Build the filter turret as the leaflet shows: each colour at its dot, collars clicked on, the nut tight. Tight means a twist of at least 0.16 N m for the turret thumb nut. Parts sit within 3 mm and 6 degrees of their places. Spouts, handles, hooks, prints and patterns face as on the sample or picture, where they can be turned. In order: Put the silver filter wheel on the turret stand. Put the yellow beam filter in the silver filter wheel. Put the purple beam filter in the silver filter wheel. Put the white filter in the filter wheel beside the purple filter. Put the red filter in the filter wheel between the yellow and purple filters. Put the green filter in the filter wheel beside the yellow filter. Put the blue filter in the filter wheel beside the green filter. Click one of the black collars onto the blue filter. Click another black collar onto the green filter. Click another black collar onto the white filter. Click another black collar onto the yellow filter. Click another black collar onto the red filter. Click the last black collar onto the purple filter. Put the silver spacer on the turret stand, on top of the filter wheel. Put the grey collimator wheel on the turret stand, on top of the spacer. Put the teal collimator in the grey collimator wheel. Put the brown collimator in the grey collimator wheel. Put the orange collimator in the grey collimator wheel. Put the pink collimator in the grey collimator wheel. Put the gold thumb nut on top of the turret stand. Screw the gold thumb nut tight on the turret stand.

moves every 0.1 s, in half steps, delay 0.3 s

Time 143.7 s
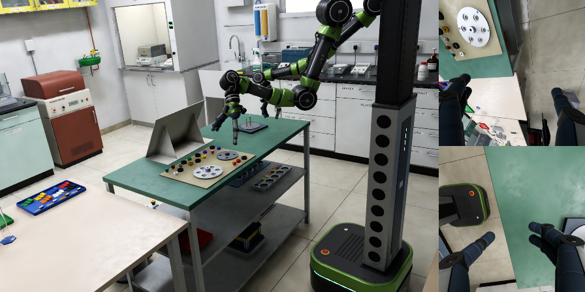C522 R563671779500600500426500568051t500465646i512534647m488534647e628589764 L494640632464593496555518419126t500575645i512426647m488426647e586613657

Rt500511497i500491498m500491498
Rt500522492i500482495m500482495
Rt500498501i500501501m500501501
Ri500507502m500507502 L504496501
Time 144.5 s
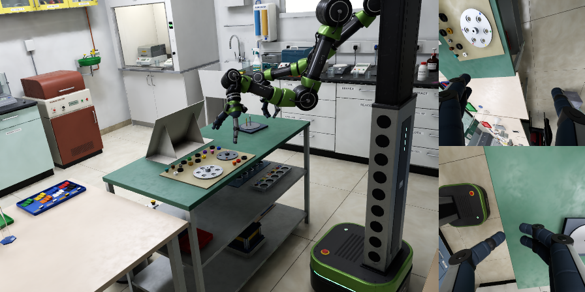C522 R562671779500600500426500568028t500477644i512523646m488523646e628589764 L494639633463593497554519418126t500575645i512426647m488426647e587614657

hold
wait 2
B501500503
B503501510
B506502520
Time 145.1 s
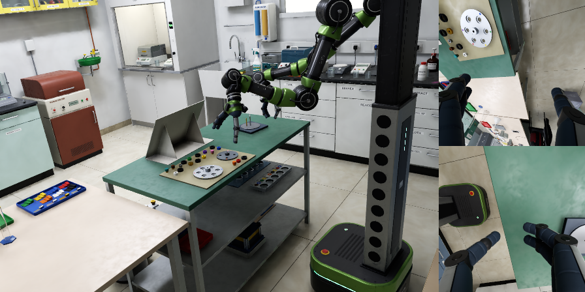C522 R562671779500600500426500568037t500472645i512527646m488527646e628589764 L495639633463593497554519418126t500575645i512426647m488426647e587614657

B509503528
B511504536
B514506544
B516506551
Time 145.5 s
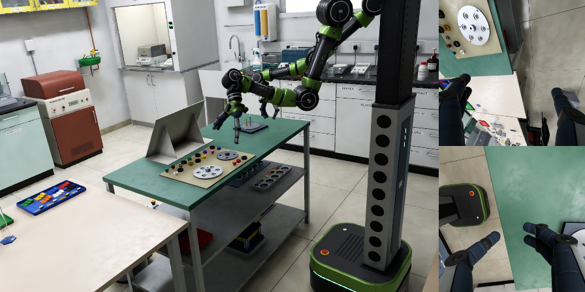C522 R559671776500600500424500565037t500472645i512527646m488527646e624589763 L496638628463593496557519420126t500575645i512426647m488426647e587614655

B518507557
B519508564
B520509569
B521509573
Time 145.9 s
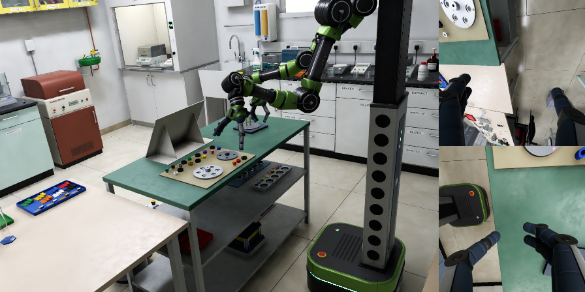C522 R542671763500600500417500555037t500472645i512527646m488527646e609588758 L498639608464593491567519428126t500575645i512426647m488426647e585614646

B523509576
B524510579
B524510581
B524510581
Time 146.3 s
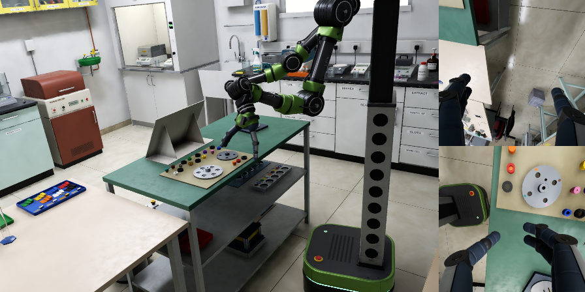C522 R520671737500600500407500537037t500472645i512527646m488527646e586589747 L509639577466593484580519443126t500575645i512426647m488426647e587614633

B525510581
B524510579
B523510577
B522510574
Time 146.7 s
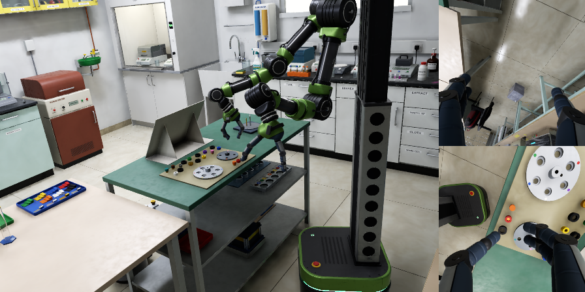C522 R501671702500600500401500513037t500472645i512527646m488527646e563589728 L530639545471593476592519465126t500575645i512426647m488426647e592614617

B521509570
B520508565
B518507559
B516506553
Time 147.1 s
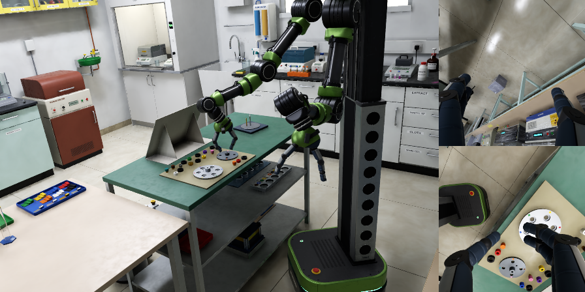C522 R492671665500600500401500489037t500472645i512527646m488527646e546589705 L557639519478593470597519487126t500575645i512426647m488426647e600614604

B514505546
B512504539
B509503530
B506502522
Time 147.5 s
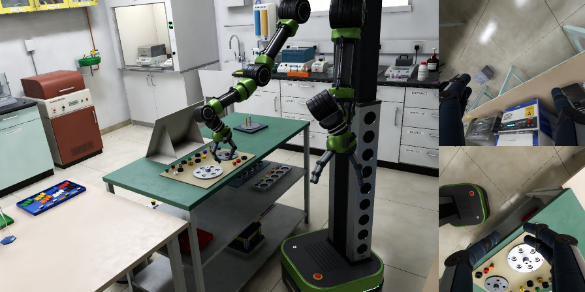C522 R491671635500600500404500471037t500472645i512527646m488527646e537589684 L582639503484593466598519505126t500575645i512426647m488426647e608614595

B504502513
hold
hold
hold
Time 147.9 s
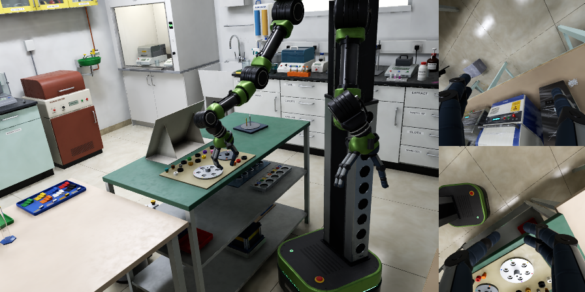C522 R492671620500600501408500462037t500472645i512527646m488527646e533589673 L596639497487593465597519515126t500575645i512426647m488426647e613614591

hold
hold
hold
R495498505498496502500
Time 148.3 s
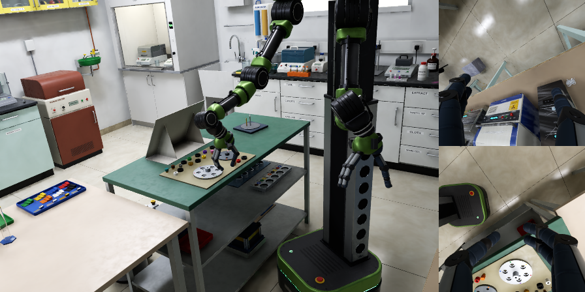C522 R493671618500600500408500461037t500472645i512527646m488527646e533589672 L597639497487593465597519516126t500575645i512426647m488426647e614614591

R484498509493490505500
R469500515488480508500
R458500521484472511500
R449498525481464515500
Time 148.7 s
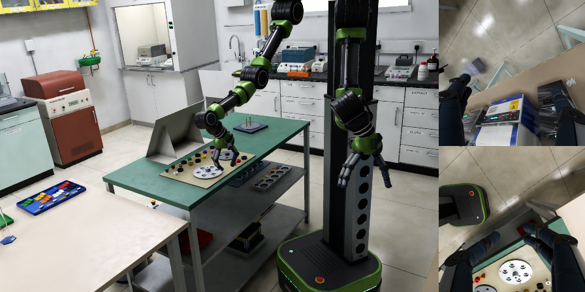C522 R492671618500600500408500461037t500472645i512527646m488527646e533589672 L597639497488593465597519516126t500575645i512426647m488426647e613614590

R444494530481460517500
R445492535483458517500
R449490537485458516500
R453490544487456514500
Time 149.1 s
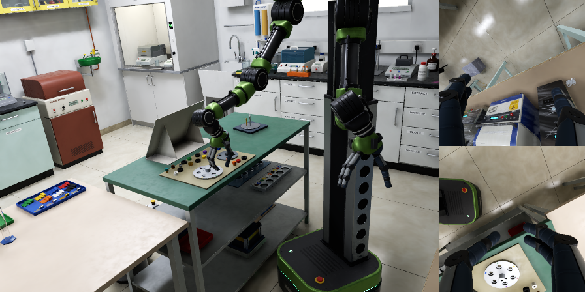C522 R486671621495600492415491448037t500472645i512527646m488527646e533591675 L597639497488593465597519516126t500575645i512426647m488426647e614614590

R455488547489456514500
R458486553491454515500
R461484558495454515500
R466482565499454514500
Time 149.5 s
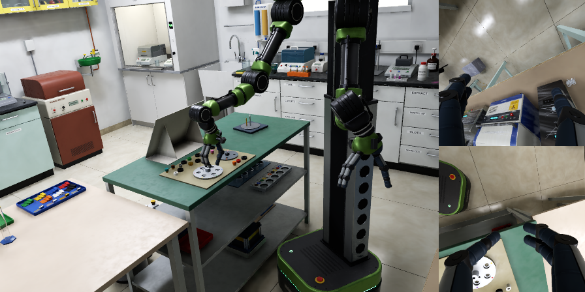C522 R476670626490597480431479431037t500472645i512527646m488527646e534596681 L597639497487593465597519516126t500575645i512426647m488426647e613614590

R471480568502454513500
R475478573504454511500
R480478578506452509500
R483476584511454508500
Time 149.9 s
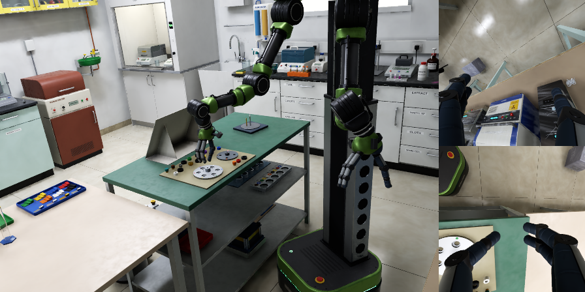C522 R469667635488596473454471416037t500472645i512527646m488527646e536600688 L597639497488593465597519516126t500575645i512426647m488426647e613614590

R486474591513454506500
R491472596517456505500
R496470601520456504500
R501468606522456500500
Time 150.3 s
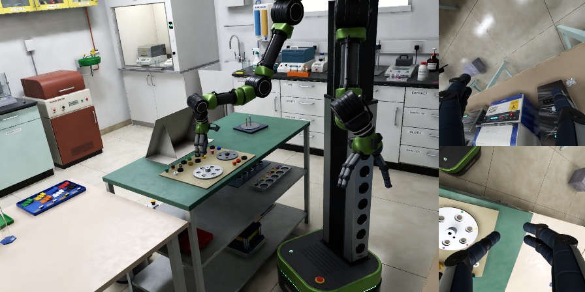C522 R465664647490596473479472406037t500472645i512527646m488527646e539605694 L597639497487593465597519516126t500575645i512426647m488426647e613614590

R506466611525458498500
R510464612527460497500
R515464610527464497500
R514468592523472496500
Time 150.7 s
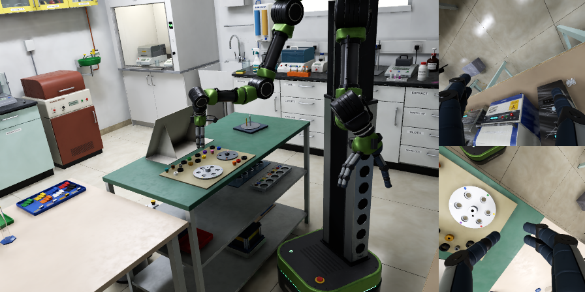C522 R464659663494598481505481402037t500472645i512527646m488527646e543608700 L597639497487593465597519516126t500575645i512426647m488426647e613614590

R512476569519480495500
R509486540
hold
hold
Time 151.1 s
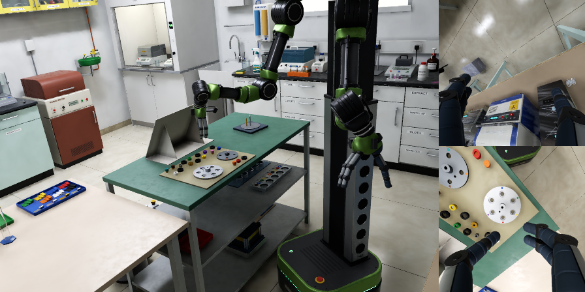C522 R466653681498600495525495403037t500472645i512527646m488527646e547611705 L597639497487593465597519516126t500575645i512426647m488426647e613614590

hold
hold
hold
hold
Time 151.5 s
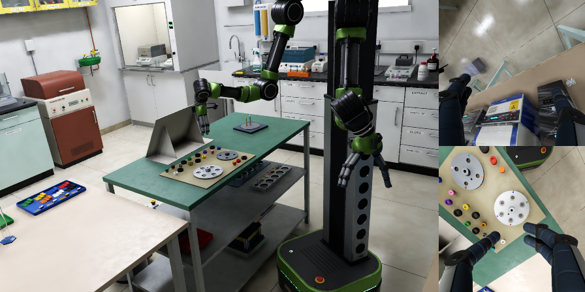C522 R467652686500600500530500405037t500472645i512527646m488527646e548612706 L597639497488593465597519516126t500575645i512426647m488426647e613614590

R501498504
R503498505
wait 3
R501500504
R501506504e498506500 L502504502e498506500
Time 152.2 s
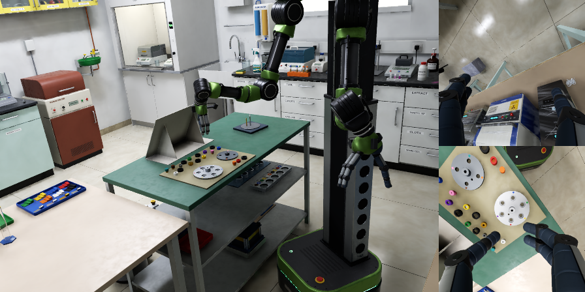C522 R467652686500600500530500405037t500472645i512527646m488527646e549612707 L597639497488593465597519516126t500575645i512426647m488426647e613614590

R501516504e498516500 L502516502e498516500
R502530502e498532498 L502530502e498532500
R502546502e498544498 L502544502e498544500
R502558502e498552500 L502558502e500552502
R502564502e498554500 L502562502e500554502
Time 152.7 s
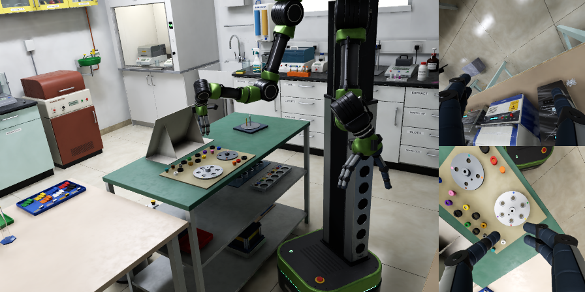C522 R467653686500600500530500405037t500472645i512527646m488527646e549613707 L597640497488593465597519516126t500575645i512426647m488426647e613615590

R500560502e498554500 L501560504e500554502
R502556502e498554498 L502554502e500554500
R502554502e498554498 L502552502e498554500
R502554502e498554498 L502552502e498554498
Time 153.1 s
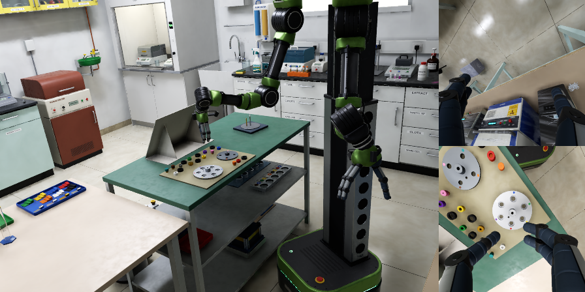C522 R467663686500600500530500405037t500472645i512527646m488527646e549621707 L597650497488593465597519516126t500575645i512426647m488426647e614622591

R502554502e498554498 L502552502e498554500
R502554502e498554498 L500554502e498554500
R502552502e498554498 L500552502e498554500
R502552502e496554497 L502552502e498554498
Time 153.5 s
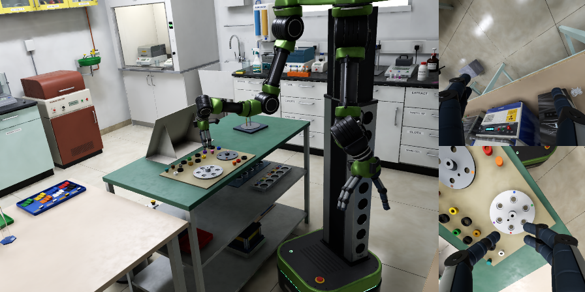C522 R467672686500600500530500405037t500472645i512527646m488527646e549630707 L597659497488593465597519516126t500575645i512426647m488426647e614632591

R500552502e496554497 L502552502e498554498
R500552502e496554497 L502550502e498554498
R502554502e498554498 L502552502e498554500
R502552502e498554500 L502550502e498554498
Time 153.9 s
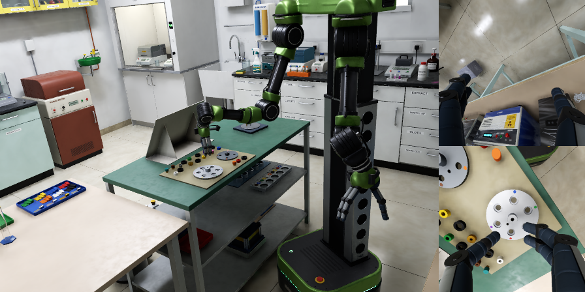C522 R467681686500600500530500405037t500472645i512527646m488527646e549639707 L597668497488593465597519516126t500575645i512426647m488426647e614641591

R502548502e498554498 L502546502e498554498
R502536502e496550497 L502536502e497550495
R502522502e496534497 L502522502e497534495
hold
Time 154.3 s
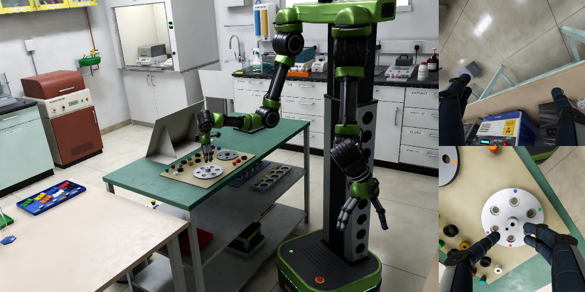C522 R467689686500600500530500405037t500472645i512527646m488527646e549648707 L597676497488593465597519516126t500575645i512426647m488426647e614650591

hold
hold
R502504502
R500516502
